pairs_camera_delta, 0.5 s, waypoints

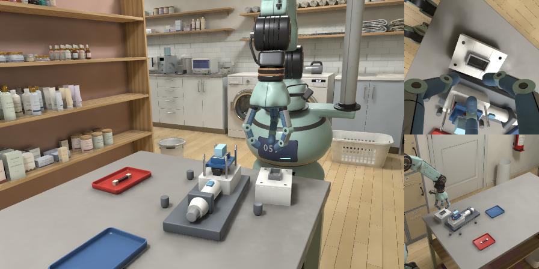R 161 20 744, 2 97 25, -41 24 -88, 39, tips 0 -29 145, 23 13 145, -23 13 145. Base. Camera 1145, -3 -97 -26

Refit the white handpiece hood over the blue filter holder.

position x=+20 y=+36 z=+7 rotation rx=+0.2 ry=-6.8 rz=-2.0 grip=+11 thumb thumb_x=+0 thumb_y=-4 thumb_z=+2 index index_x=+6 index_y=+3 index_z=+2 middle middle_x=-6 middle_y=+3 middle_z=+2 | base forward=+0 left=+0 turn_left=+0.0
